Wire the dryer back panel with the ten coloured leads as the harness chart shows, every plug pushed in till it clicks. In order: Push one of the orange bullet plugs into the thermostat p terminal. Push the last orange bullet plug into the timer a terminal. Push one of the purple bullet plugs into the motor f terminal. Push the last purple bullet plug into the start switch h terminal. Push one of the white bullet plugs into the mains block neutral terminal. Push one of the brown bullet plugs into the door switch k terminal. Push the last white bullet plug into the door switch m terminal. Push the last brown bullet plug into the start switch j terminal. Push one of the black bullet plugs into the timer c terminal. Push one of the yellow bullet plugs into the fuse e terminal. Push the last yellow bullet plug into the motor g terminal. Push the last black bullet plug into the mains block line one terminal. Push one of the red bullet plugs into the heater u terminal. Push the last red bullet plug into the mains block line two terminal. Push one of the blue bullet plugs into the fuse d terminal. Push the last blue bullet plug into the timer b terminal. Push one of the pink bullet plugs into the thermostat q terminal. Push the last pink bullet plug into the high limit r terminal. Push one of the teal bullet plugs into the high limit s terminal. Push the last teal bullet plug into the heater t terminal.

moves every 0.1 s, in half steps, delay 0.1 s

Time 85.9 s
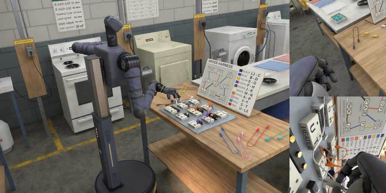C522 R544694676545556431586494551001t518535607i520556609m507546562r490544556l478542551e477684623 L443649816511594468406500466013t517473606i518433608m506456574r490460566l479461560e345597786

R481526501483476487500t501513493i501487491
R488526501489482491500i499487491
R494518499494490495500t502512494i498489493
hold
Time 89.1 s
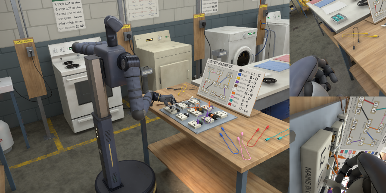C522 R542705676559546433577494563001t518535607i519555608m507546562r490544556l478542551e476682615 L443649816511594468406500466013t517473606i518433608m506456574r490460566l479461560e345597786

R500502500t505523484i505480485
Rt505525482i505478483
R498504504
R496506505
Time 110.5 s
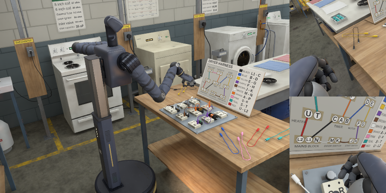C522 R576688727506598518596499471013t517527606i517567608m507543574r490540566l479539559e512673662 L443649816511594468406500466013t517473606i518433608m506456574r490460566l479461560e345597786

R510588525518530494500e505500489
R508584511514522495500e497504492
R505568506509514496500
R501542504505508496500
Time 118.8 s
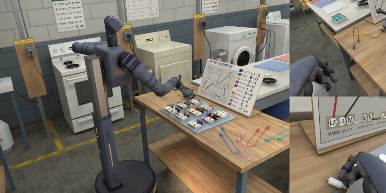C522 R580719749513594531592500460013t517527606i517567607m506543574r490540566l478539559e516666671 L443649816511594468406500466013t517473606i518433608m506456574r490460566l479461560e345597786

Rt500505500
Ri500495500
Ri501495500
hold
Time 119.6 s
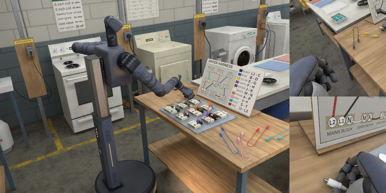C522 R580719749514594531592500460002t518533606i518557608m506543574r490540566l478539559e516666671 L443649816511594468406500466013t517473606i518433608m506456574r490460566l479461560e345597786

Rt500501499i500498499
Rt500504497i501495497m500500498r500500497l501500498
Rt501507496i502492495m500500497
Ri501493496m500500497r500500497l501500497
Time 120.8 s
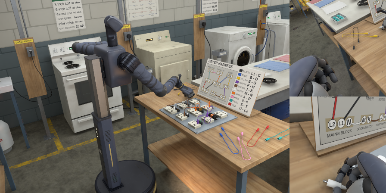C522 R580714749513595530592500461000t517535606i522555607m506544565r490541558l479540553e517666670 L443649816511594468406500466013t517473606i518433608m506456574r490460566l479461560e345597786

R488410457477484509500t502511494r500501498l500501499
R484410437473482510500t503513493i501489493l500501499
R481416430470480509500t503515491i500487491m500501499r500501499l500501499
R478422425467480509500t503517490i501485490r500501499
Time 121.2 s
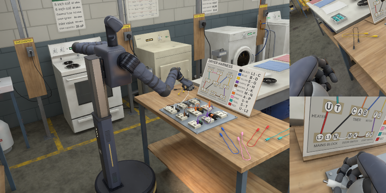C522 R576696736504599512596499474000t518535606i519555607m506545563r490542556l478542551e524663661 L443649816511594468406500466013t517473606i518433608m506456574r490460566l479461560e345597786

R478426422466480507500t503519488i504483488e537474456
R476436416463476507500t503521487i504481487
R474450413460476506500
R474470420464478504500e538464443
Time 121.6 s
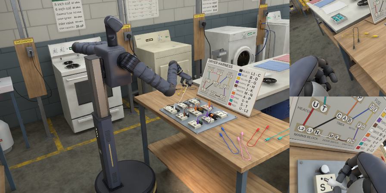C522 R570682717500599486600498490000t518535606i519555607m506545563r490542556l478542551e531659650 L443649816511594468406500466013t517473606i518433608m506456574r490460566l479461560e346597786

R479484429467480502500e564422432
R477492428467480502500e570394430
R475496414463478500500e559386435
R471498405459476498500e544392441
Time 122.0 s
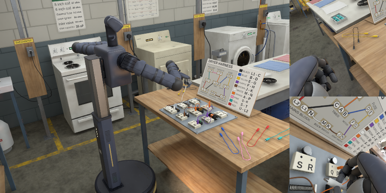C522 R565679700506592461600497508000t518535606i519556608m506545563r490542556l478542551e544639636 L443649816511594468406500466013t517473606i518433608m506456574r490460566l479461560e345597786

R467500400458476496500e530400453
R466502401459476495500e520412466
R467510400460476492500e514420475
R467522400460476489500e511428492
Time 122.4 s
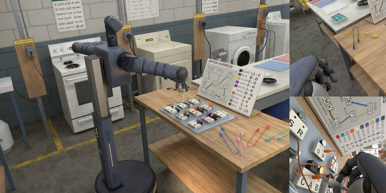C522 R559680677520575438596497527000t518535606i519556608m506545563r490542556l478542551e549619627 L443649816511594468406500466013t517473606i518433608m506456574r490460566l479461560e345597786

R467534403461476486500e511440519
R470546411462478485500e510462552
R478562432468482486500e510492572
R487572458475486489500e503526576
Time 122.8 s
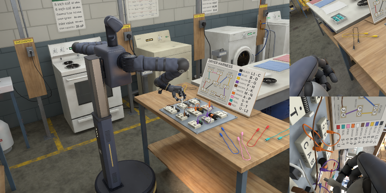C522 R553689658539553425590496544000t518535606i519556608m506545563r490542556l478542551e551611636 L443648816511594468406500466013t517473606i518433608m506456574r490460566l479461560e345597786

R494568482484490492500e498542558
R496552495492494496500
R497528500t503520487r499501500
Rt502516491i503485490m500500499r499501499l500500499
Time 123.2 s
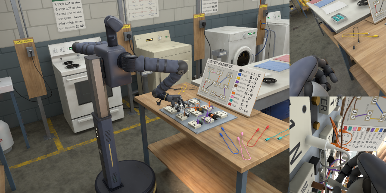C522 R553700655545545423587496549000t518535606i519556608m506545563r490543556l478542551e551619645 L443649816511594468406500466013t517473606i518433608m506456574r490460566l479461560e345597786

Rt501511494i502489493m500500498l500501499
Rt501508496i502491495m500500499
hold
Rt502509495m500500501l500499500
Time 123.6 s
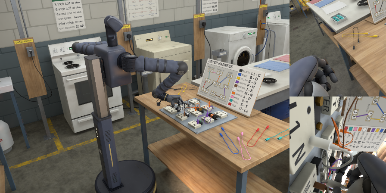C522 R552700656545546423587496549001t518535606i521555608m506545561r489543555l478543550e551619645 L443649816511594468406500466013t517473606i518433608m506456574r490460566l479461560e345597786

hold
hold
R503506498
R506512498500500497500
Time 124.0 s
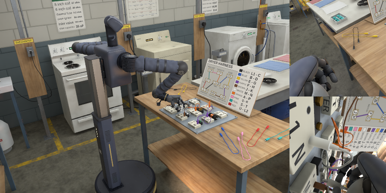C522 R553700655545546423587496549001t518535606i520555608m506545562r489543555l477542550e551619644 L443649816511594468406500466013t517473606i518433608m506456574r490460566l479461560e345597786

R506516498t502510495i500490494r500500501l501500501
R503516498500498497500
hold
hold
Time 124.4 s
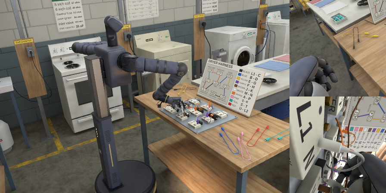C522 R554703655546545424587494549001t519535606i519555608m506545562r490543556l478542551e550622645 L443649816511594468406500466013t517473606i518433608m506456574r490460566l479461560e345597786

R498500501
hold
hold
hold
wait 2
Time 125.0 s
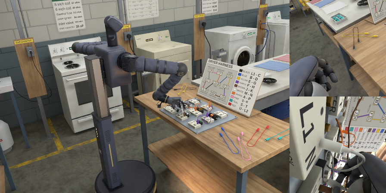C522 R554703655546545424587494549001t519535606i519555608m506545562r490543556l478542551e550622645 L443649816511594468406500466013t517473606i518433608m506456574r490460566l479461560e345597786

hold
R498502501500502503500
R498502501497502507500
R498502501496500508500
R496502501496500508500
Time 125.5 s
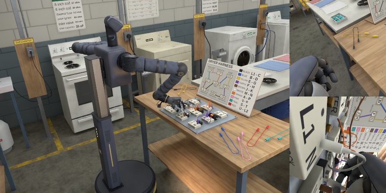C522 R553703655544545423587498549001t519535606i519555608m506545562r490543556l478542551e550621645 L443649816511594468406500466013t517473606i518433608m506456574r490460566l479461560e345597786

R497502500
R500504500
R500506500e499510491
R500508500e498514487
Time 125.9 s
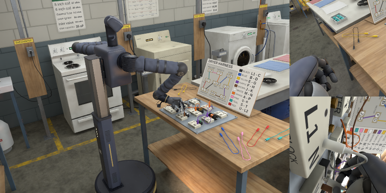C522 R553704655543546422587501549001t519535606i519555608m506545562r490543556l478542551e550622644 L443649816511594468406500466013t517473606i518433608m506456574r490460566l479461560e345597786

R500508500e498512484
R500508500t501512494i502490494e496514488
Rt502514492i503487491
Rt502516491i503485490
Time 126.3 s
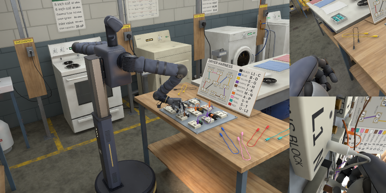C522 R553705655543546422587501548001t518535606i519556607m506545562r490543556l478542551e549624642 L443649816511594468406500466013t517473606i518433608m506456574r490460566l479461560e345597786

Rt503518489i504483488
Rt503521487i505481486
Rt503523485i505480484
R498504501
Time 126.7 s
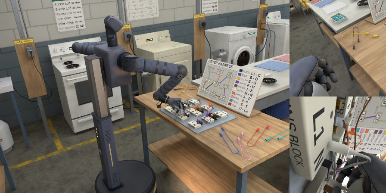C522 R553705655543546422587501548000t518535605i519556607m506545562r490543556l478542551e549624641 L443649816511594468406500466013t517473606i518433608m506456574r490460566l479461560e345597786

R498504504
R495506506t503522486
R494506509
R493508507
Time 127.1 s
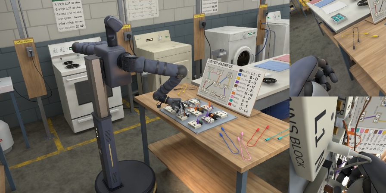C522 R553706656543545422588500548000t517536606i519556608m506545562r490543556l478542551e549625642 L443648816511594468406500466013t517473606i518433608m506456574r490460566l479461560e346597786

R495510506
R494510505
R492510503
R494514502
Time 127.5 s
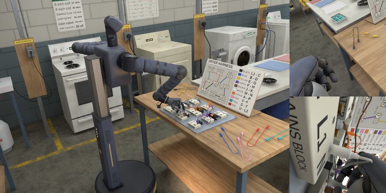C522 R552706656543545422588500548000t517536606i519556608m506545562r490543556l478542551e549626643 L443649816511594468406500466013t517473606i518433608m506456574r490460566l479461560e346597786

R494516502
R494516502
R496518501
R496516501t505523485i506477483
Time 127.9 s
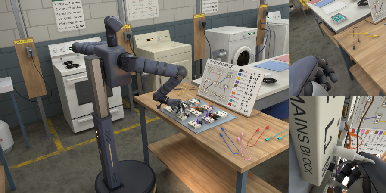C522 R552708656543546422588500548000t516536605i519556608m506545562r490543556l478542551e549627643 L443649816511594468406500466013t517473606i518433608m506456574r490460566l479461560e345597786

R496518501
R496520501
hold
hold
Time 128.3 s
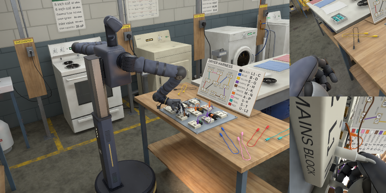C522 R552708657543546422588499548000t514536605i518557609m506545562r490543556l478542551e549627643 L443649816512594468406500466013t517473606i518433608m506456574r490460566l479461560e345597786

hold
R497512500t506521487i505479484m500499501
R499506498t505510495i502490492m500499505r500500503l500500502
R500504500t504497501i500505498m500499507r501496506l501497505
R500502500t503491501i499510499m500499506r500498505l501497507
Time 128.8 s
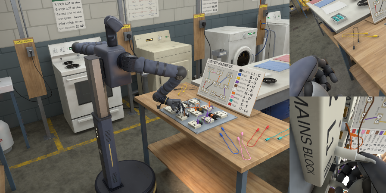C522 R552708657543546422588500548000t515536605i518558607m506544566r490542559l478541553e549627642 L443649816511594468406500466013t517473606i518433608m506456574r490460566l479461560e345597786

R498500501t502490502i498511501m500499507r500498506
R500496500t501492501i499508501m500500505r500500504l500500504
R500496500t500497500i500502500m500500504r500500502
R500496500r500500502
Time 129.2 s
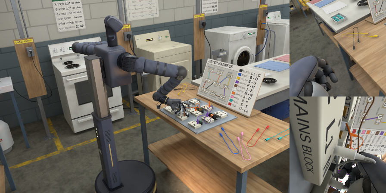C522 R552708656543546422587501549015t518526607i517568608m506543573r490540565l478539559e549627642 L443648816511594468406500466013t517473606i518433608m506456574r490460566l479461560e345597786

Rt500501500i500499500
Rt500501500
hold
R498500501
R500496503
R494476512e505482511
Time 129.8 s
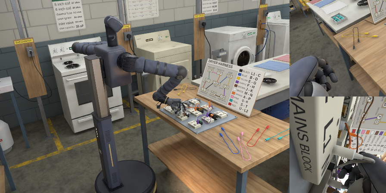C522 R552707657543546422587501549014t517527606i517567608m506543574r490540566l478539560e549626642 L443648816511594468406500466013t517473606i518433608m506456574r490460566l479461560e345597786

R489452523501498502500e510458527
R485428538509490506500e513436518
R483414549518482512500e514418492
R488422548526474518500e508414467
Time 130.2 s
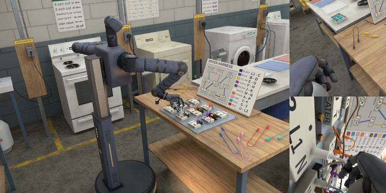C522 R550695663545551427585501553014t517527606i517567608m506543574r490540566l478539560e551613645 L443649816511594468406500466013t517473606i518433608m506456574r490460566l479461560e345597786

R493440542531470522500e502428432
R499456533532472527500e490450391
R505466524532474531500e475468355
R511474515533476533500e454486333
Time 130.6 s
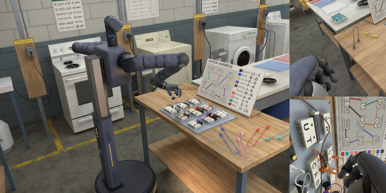C522 R548684673547574451571502570014t517527606i517567608m506543574r490540566l478539560e550601623 L443649816511594468406500466013t517473606i518433608m506456574r490460566l479461560e345597786

R514482505533478535500e433500331
R518490497531480537500e418510342
R520494493531482539500e412518368
R517498500529482541500e427520405
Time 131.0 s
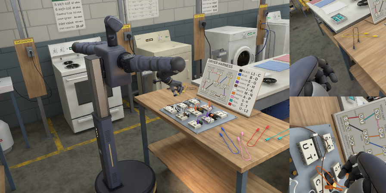C522 R550681675530592476559502581014t517527606i517567608m506543574r490540566l478539560e534602591 L443649816511594468406500466013t517473606i518433608m506456574r490460566l479461560e345597786

R515498514527478537500e451510446
R506498545521468532500
R495500575516460526500
R486502597510456520500e558492574
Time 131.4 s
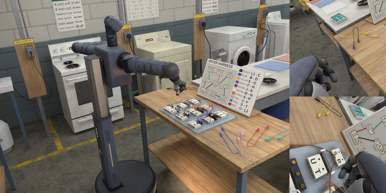C522 R551680683507600496540501592014t517527606i517567608m506543574r490540566l478539560e533602590 L443648816511594468406500466013t517473606i518433608m506456574r490460566l479461560e345597786

R480506603504454516500
R483510589504458519500e553502587
R493510572503464525500e540522572
R497516561502466530500e531546567
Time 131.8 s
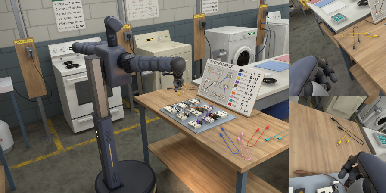C522 R547682703493600499509501600014t517527606i517567608m506543574r490540566l478539560e544603608 L443649816511594468406500466013t517473606i518433608m506456574r490460566l479461560e345597786

R500520554501466536500e526560570
R498536548499466540500e522568582
R494556544496466540500
R488576531496472532500
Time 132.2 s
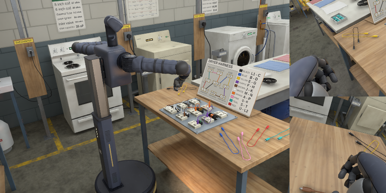C522 R546686713470595495486501599014t517527606i517567608m506543574r490540566l478539560e549613621 L443648816511594468406500466013t517473606i518433608m506456574r490460566l479461560e345597786

R486590515496480522500
R488584501496488515500
R491566494497492510500e491542539
R495538496
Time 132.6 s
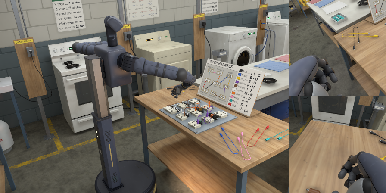C522 R542705717452587485469500595014t517527606i517567608m506543574r490540566l478539560e547631638 L443649816511594468406500466013t517473606i518433608m506456574r490460566l479461560e345597786

R497514500500498500500
hold
hold
R502500499
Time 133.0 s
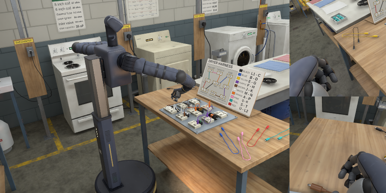C522 R541709717452586484467500594014t517527606i517567608m506543574r490540566l478539560e547632639 L443649816511594468406500466013t517473606i518433608m506456574r490460566l479461560e345597786

hold
R493504497
R471514494498498501500
R454526491
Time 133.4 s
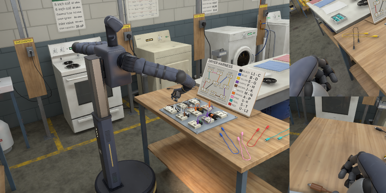C522 R540709716452586483467500594014t517527606i517567608m506543574r490540566l478539560e547633638 L443649816511594468406500466013t517473606i518433608m506456574r490460566l479461560e345597786

R457540492
R468542493
R483524497501498502500
R496508498
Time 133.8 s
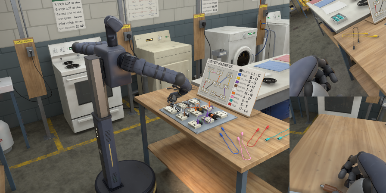C522 R532717715452586482466500594014t517527606i517567608m506543574r490540566l478539560e545637637 L443649816511594468406500466013t517473606i518433608m506456574r490460566l479461560e345597786

R500502500500500500500
Rt500504500i501495500
hold
Ri501495500
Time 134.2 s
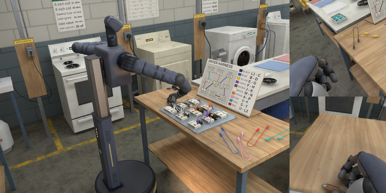C522 R532717715452586482466500594011t518529606i518565608m506543574r490540566l478539560e545637637 L443649816511594468406500466013t517473606i518433608m506456574r490460566l479461560e345597786

Rt500502500i500495500
Rt500502500i500495500
Rt500502500i500495500
Rt500503500i501495500
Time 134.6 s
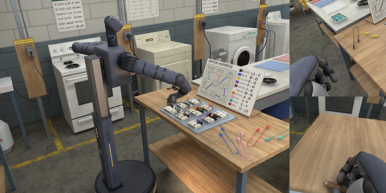C522 R532718715452586482466500594004t518532606i518558608m506543574r490540566l478539560e545637638 L443649816511594468406500466013t517473606i518433608m506456574r490460566l479461560e345597786

Rt500503500i501495500
Rt500504500i501495500
Rt500500499i500499499
Rt500503497i500497497m500500498r500500498l501500498
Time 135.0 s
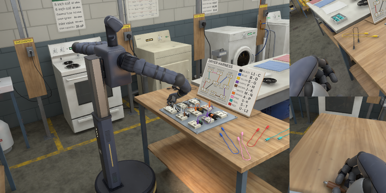C522 R532717715452586483466500594001t518533607i519556609m506543574r490540566l478539560e545637638 L443649816511594468406500466013t517473606i518433608m506456574r490460566l479461560e345597786

Rt501506496i501495496m500500497r500500497
Rm500500497l501500497
Ri501494497m500500497r500500497
Rt500505497m500500497r500500497l501500497
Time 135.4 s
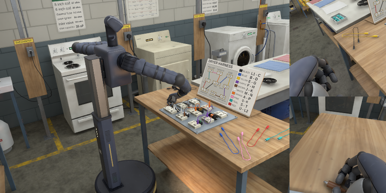C522 R532718715452586482466500594001t518534607i519556608m506543571r490540563l479539557e545637638 L443649816511594468406500466013t517473606i518433608m506456574r490460566l479461560e345597786

Rm500500497r500500497
Rm500500497r500500497l500500498
R500500500m500500497r500501497l500500498
R496500505e503494508
R494500512m500500497r500501498l500501498
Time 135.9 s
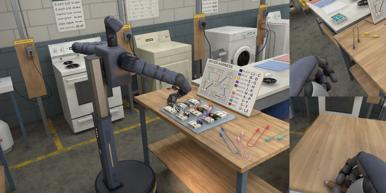C522 R532718715451586482466500594001t518534607i519556608m506543566r490540559l479539554e545637638 L443649816511594468406500466013t517473606i518433608m506456574r490460566l479461560e345597786

R492500516
R490500517
R490502520m500501499r500501499l500501499
R488504521
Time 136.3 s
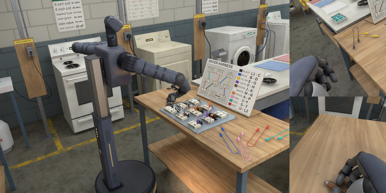C522 R530717718451586482466500594000t518535606i519553606m506543564r490541557l479540552e545637640 L443649816511594468406500466013t517473606i518433608m506456574r490460566l479461560e345597786

R490504520t500501501i500499501m500501501r499502500l500501500
R488504518t500501501r499501501
R491504514t499502501i500498500
R493506510t499503501i500497499r500500499
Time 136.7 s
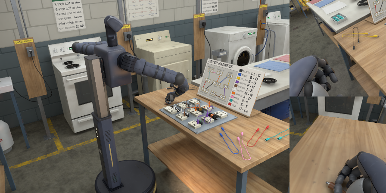C522 R528717723452586483466500594000t519539603i519551606m506545564r490542557l478541552e545638644 L443649816511594468406500466013t517473606i518433608m506456574r490460566l479461560e345597786

Rt500503500i501496498m500500499
Rr500501499l500500499
Rt500503500r500501499
hold
